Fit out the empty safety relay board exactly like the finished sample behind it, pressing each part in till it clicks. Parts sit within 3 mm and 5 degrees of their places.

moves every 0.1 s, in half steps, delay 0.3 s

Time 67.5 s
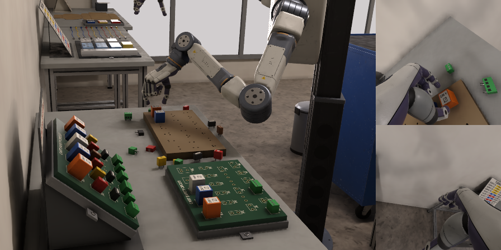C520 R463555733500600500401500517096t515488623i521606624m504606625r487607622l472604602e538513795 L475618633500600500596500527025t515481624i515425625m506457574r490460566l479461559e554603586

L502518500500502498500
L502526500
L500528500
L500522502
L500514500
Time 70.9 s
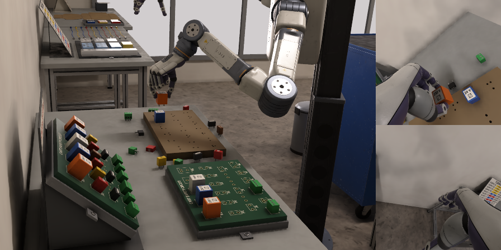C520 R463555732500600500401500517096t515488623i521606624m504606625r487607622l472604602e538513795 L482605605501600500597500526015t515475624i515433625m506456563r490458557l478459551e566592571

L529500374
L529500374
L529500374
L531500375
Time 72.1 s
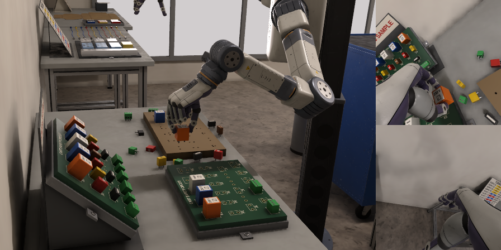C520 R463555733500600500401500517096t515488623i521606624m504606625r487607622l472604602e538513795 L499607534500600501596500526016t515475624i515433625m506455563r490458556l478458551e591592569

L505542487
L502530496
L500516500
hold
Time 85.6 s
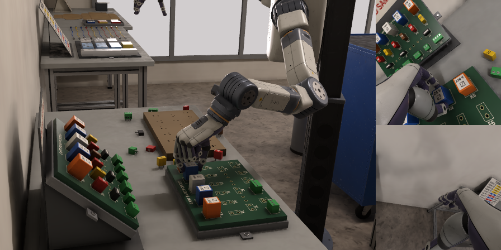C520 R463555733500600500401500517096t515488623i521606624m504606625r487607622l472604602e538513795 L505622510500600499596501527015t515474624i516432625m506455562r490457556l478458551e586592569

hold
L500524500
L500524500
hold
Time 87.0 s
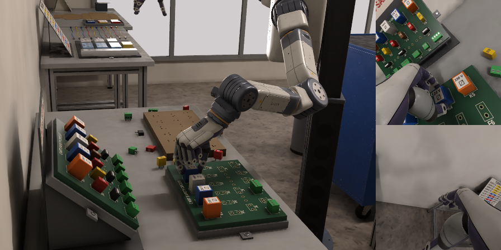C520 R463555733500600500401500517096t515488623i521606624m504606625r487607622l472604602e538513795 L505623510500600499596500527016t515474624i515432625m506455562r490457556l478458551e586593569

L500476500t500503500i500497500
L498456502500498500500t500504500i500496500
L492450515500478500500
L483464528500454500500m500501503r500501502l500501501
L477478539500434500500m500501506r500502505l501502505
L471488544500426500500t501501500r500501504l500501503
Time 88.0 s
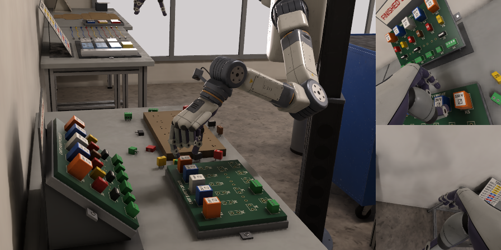C520 R463555733500600500401500517096t515488623i521606624m504606625r487607622l472604602e538513795 L501613517500600499579501561022t514479624i515427625m506456568r490458560l478460555e586595570

L470502548500420500500m500500501r500500502
L470504548502420500500m500500501l500500501
L470510548502422500500r500499501e415496516
L471514544502426498500r500499501
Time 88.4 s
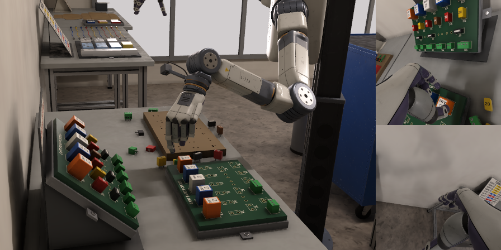C520 R463555733500600500401500517096t515488623i521606624m504606625r487607622l472604602e538513795 L495613526500600500538500592023t515480624i515427625m506456573r490461564l479461559e578597573

L478516535500438498500
L483516526500454500500e433518546
L486516518500464502500e422544588
L486522520502468500500e411550614
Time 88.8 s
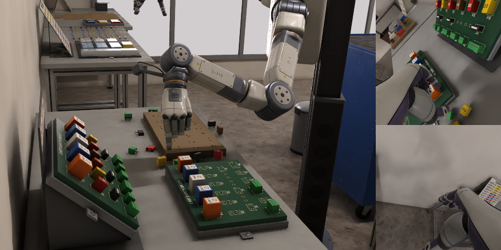C520 R463555733500600500401500517096t515488623i521606624m504606625r487607622l472604602e538513795 L490614535499600500487500599023t515480624i515427625m506456574r490460566l478461560e563597576

L487534524502468498500e421534600
L489538522500474498500e450518569
L495534511498484498500e475510541
L500524502e491506523
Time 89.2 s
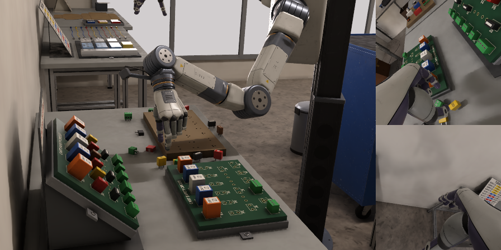C520 R463555732500600500401500517096t515488623i521606624m504606625r487607622l472604602e538513795 L487617539498600500460499592023t515480624i515427625m506456574r490460566l478461560e548603590

L502512500500498500500
hold
L500502500
hold
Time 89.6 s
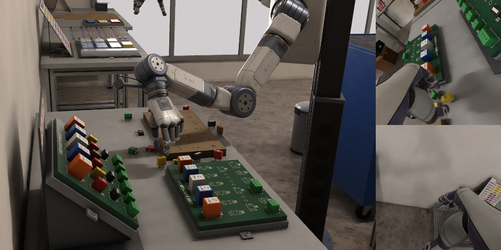C520 R463555733500600500401500517096t515488623i521606624m504606625r487607622l472604602e538513795 L485624541500600500449500586023t515480624i515427625m506456574r490460566l478461560e541606600

Lt500495500i500505500
L500508498
L500518498498502498500i500505500
L500526498t500496500i500505500
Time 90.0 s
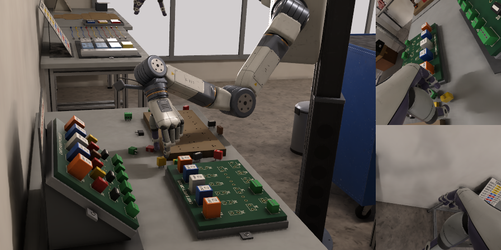C520 R463555733500600500401500517096t515488623i521606624m504606625r487607622l472604602e538513795 L485624542499600500449499586023t515480624i515427625m506456574r490460566l478461560e541606601

L500526500t500499500i500502500
L500522500t500494499i501506499m500500499r500500498l501500499
L500514500t500499500i500502500m499500500r500500499l501500500
L500508500t500495499i500506499m500500499r500500499l500500499
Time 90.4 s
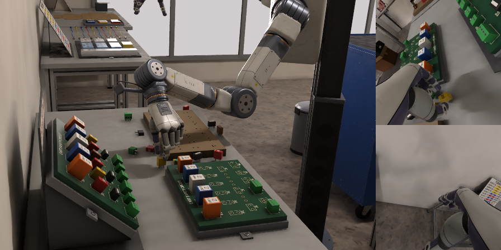C520 R463555733500600500401500517096t515488623i521606624m504606625r487607622l472604602e538513795 L485627541500600499450501586015t515474624i515432625m506456574r490460566l478461560e541607601

Lt499500500i500501500m500500501r500500501l500500501
Lt500501500i500498500
Lt500502501
hold
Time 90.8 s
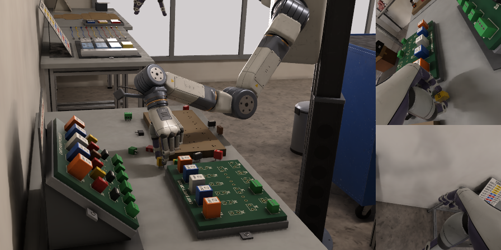C520 R463555733500600500401500517096t515488623i521606624m504606625r487607622l472604602e538513795 L485630541500600499449501586009t515471624i515436625m506456573r490460565l479461559e542608602

Lt500496500i500503500
Lt500494500
hold
Lt500496500i500504500
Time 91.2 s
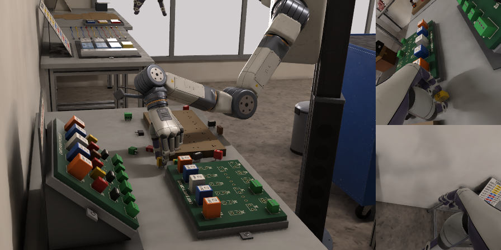C520 R463555733500600500401500517096t515488623i521606624m504606625r487607622l472604602e538513795 L485630541500600499449501586011t515472624i516435625m506456574r490460566l479461560e542608602

Lt500496500
Lt500496500i500504500
Lt500498499i500502499
Lt500493497i501507497m500500498r500500498l500500498
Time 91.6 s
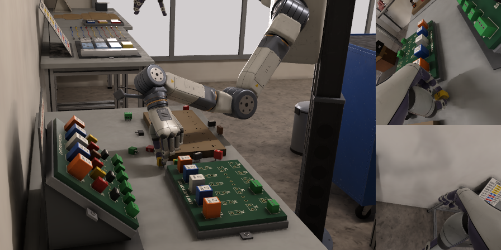C520 R463555733500600500401500517096t515488623i521606624m504606625r487607622l472604602e538513795 L485630541500600499449501586003t515466624i516439625m506456574r490460566l479461560e542608602

Lt501488495i502512495m500500497r500500497l501500497
Lt501486496i502513496m500500497
L500496500t502487496i502512496m500500497r500500497l501499497
L500488500m500500497r500500497
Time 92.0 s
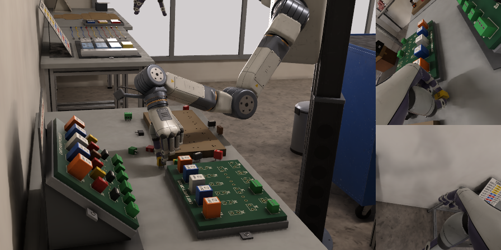C520 R463555733500600500401500517096t515488623i521606624m504606625r487607622l472604602e538513795 L485630541500600499449501586002t515465624i516440625m506456574r490460566l479461560e542608602

L500474498m500500497l500500498
L502460498m500500497r500500497l500500498
L505440491e478488503
L514420480500502500500m500500497r500499497l500499498e465482510
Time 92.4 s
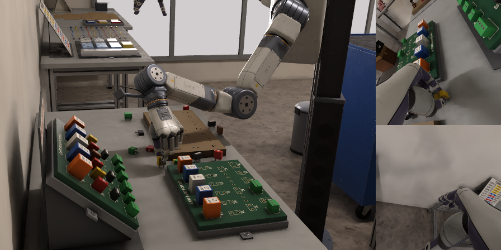C520 R463555733500600500401500517096t515488623i521606624m504606625r487607622l472604602e538513795 L485630541500600499449501586000t515464624i516441625m506456570r490460562l479460556e542608602

L527414458500506500500e461478513
L545420436500508500500m500500497r500499498l500499498e466474502
L560440416500510500500e475476497
L569464405500512500500m500499497r500499499e484480488
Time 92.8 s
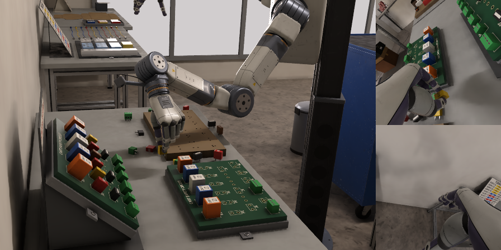C520 R463555733500600500401500517096t515488623i521606624m504606625r487607622l472604602e538513795 L486619539500600499450500587001t515464624i516441625m507456567r490460559l479460553e538605602

L572484399500514498500e505484471
L574496396500514498500
L574500396498512500500r499499499l500499499
L576502394498512500500
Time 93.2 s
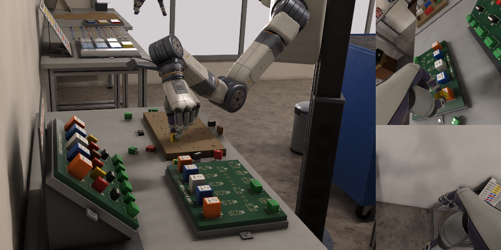C520 R463555733500600500401500517096t515488623i521606624m504606625r487607622l472604602e538513795 L497607525499600500456500590001t515464624i516441625m507455564r490459557l478459552e533601602

L574506396498514500500
L570514399498514500500
L562528412498512502500
L552540427498508500500
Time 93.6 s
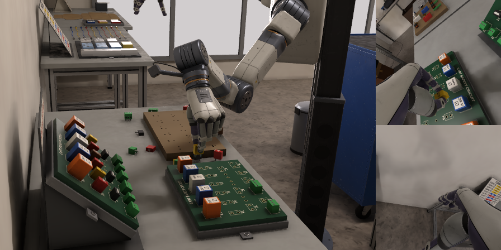C520 R463555733500600500401500517096t515488623i521606624m504606625r487607622l472604602e538513795 L511606505500600500464500593001t515464624i516441625m507455562r490458556l478458551e538598592

L536550447498506500500
L522554467500504500500
L512548482
L505536493
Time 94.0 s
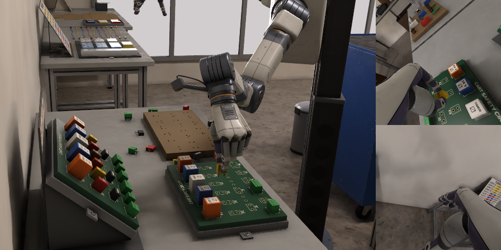C520 R463555733500600500401500517096t515488623i521606624m504606625r487607622l472604602e538513795 L523611488500600500471500596001t515464624i516441625m507455562r490458556l478458551e546595582

L500524500498500500500
hold
hold
hold
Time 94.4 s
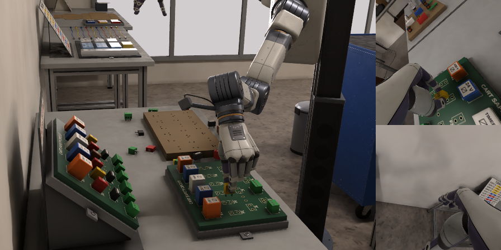C520 R463555733500600500401500517096t515488623i521606624m504606625r487607622l472604602e538513795 L527620483500600501473499596001t515464624i516441625m507455562r490458556l478458551e549595581

hold
L498504500496498500500
L498508500494496499500
L498510502
L500510500
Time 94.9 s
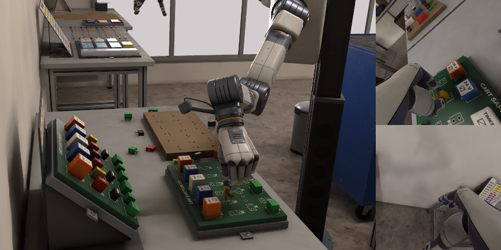C520 R463555733500600500401500517096t515488623i521606624m504606625r487607622l472604602e538513795 L527621483500600500473500596001t515464624i516441625m507455562r490458556l478458551e549596582

L500512500
L500512500
L500510500
hold
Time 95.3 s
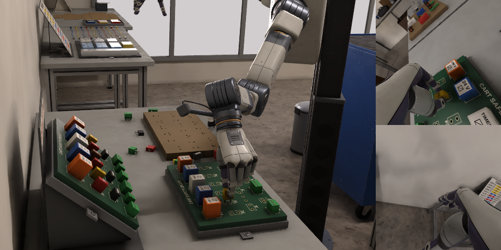C520 R463555733500600500401500517096t515488623i521606624m504606625r487607622l472604602e538513795 L526623483501600497471503596001t515464624i516441625m507455562r490458556l478458551e549598583

hold
hold
L500514500t502481493i503517493
L500522500t503480492i504519492r500499500
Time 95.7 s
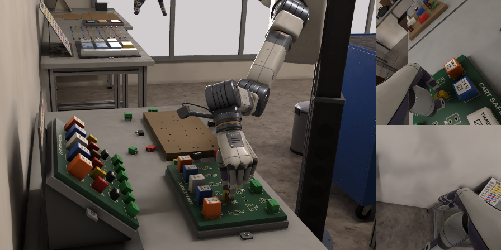C520 R463555733500600500401500517096t515488623i521606624m504606625r487607622l472604602e538513795 L526624483500600497471503596001t515464624i516441625m507455562r490458556l478458551e549598583

L500532500t503479492i504520492
L498538500
L498534500
hold
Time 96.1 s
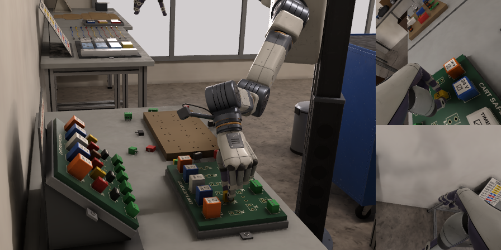C520 R463555733500600500401500517096t515488623i521606624m504606625r487607622l472604602e538513795 L526624483500600497471503596000t515463624i517441625m507455562r490457556l478458551e549598583

L496528498
hold
hold
L496510498t500483493i497516493
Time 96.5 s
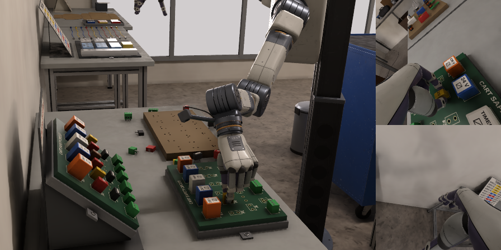C520 R463555734500600500401500517096t515488623i521606624m504606625r487607622l472604602e538513795 L527626483500600496471504596000t517463624i521442625m507455562r490457556l478458551e550599584

L496496498t500485495i497514495
L496494498t500487496i498513496
Lt502488496i502512496
Lt503488496i502511496
Lt503489496i502510496
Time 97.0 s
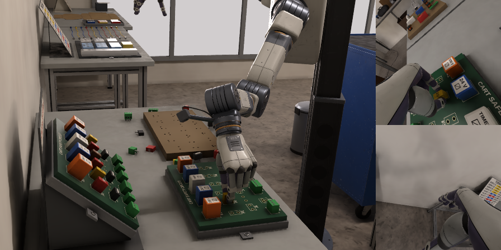C520 R463556733500600500401500517096t515488623i521606624m504606625r487607622l472604602e538513795 L526626483500600497471503596001t514464624i516441625m507455562r490457556l478458551e549598583

Lt502489497
Lt501495499i501505499
Lt500499500i500500501
Lt500502500i499498500
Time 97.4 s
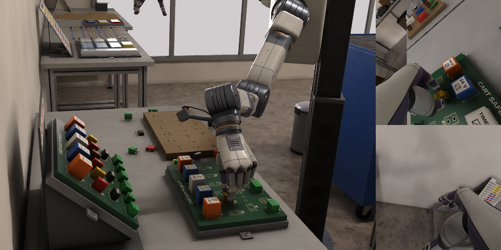C520 R463555733500600500401500517096t515488623i521606624m504606625r487607622l472604602e538513795 L526626483501600497471503596001t515464624i516441625m507455562r490457556l478458551e549598583

L500500500t500504500i499496500
hold
L500502500t500503500i500498500m500500501
Lm500500502r500500503l500501501
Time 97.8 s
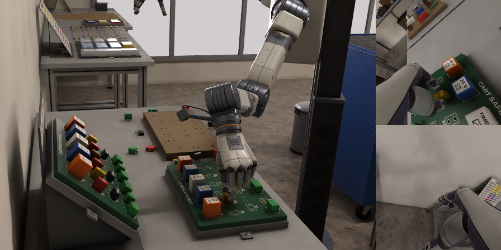C520 R463555733500600500401500517096t515488623i521606624m504606625r487607622l472604602e538513795 L526625483501600497471503596004t514466624i516439626m507455562r490457556l478458551e549598583

Lm500502507r500502506l500502503
Lt501501500m500501504r500501504l500502505
Lm500501507r500502506
Li499500500m500500505l502502503
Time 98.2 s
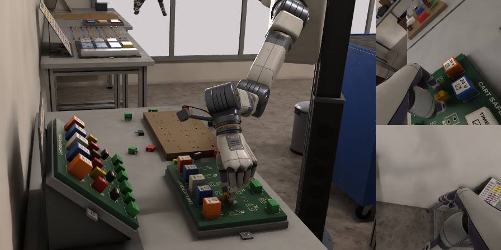C520 R463555733500600500401500517096t515488623i521606624m504606625r487607622l472604602e538513795 L526625483501600497471503596009t514469624i516437625m507455564r490457557l478458551e549598583

Lm500500505r500502503l501501503
Lr500500502
L500496500t500506500i500494500m499500502l500500503
L500480502t500512500i500488500r500500501
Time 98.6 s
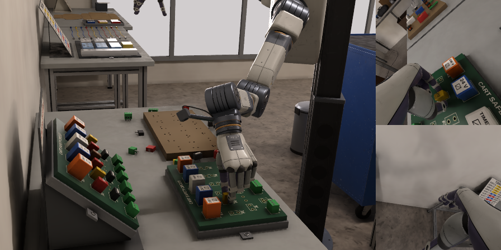C520 R463555733500600500401500517096t515488623i521606624m504606625r487607622l472604602e538513795 L526625483501600497471503596009t515470624i515436625m507457572r490460564l479461556e549598583

L497458508500504498500
L488444536502512496500
L478444567503522492500
L466460599504530485500
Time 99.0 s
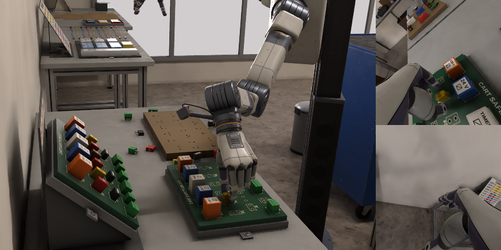C520 R463555733500600500401500517096t515488623i521606624m504606625r487607622l472604602e538513795 L526623484501600497471503596020t515478625i515428626m506457574r490460566l478461560e549598583

L460476616504536481500
L459492626502538482500
L459500628502540482500e516554565
L457502630502540482500
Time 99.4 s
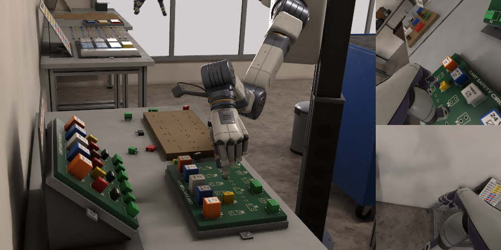C520 R463555733500600500401500517096t515488623i521606624m504606625r487607622l472604602e538513795 L522614497507600498486503599026t515482624i515424626m506457574r490460566l478461560e547602588

L459502628500540480500
L457502628500540480500
L457504630498542480500
L457504630498540482500
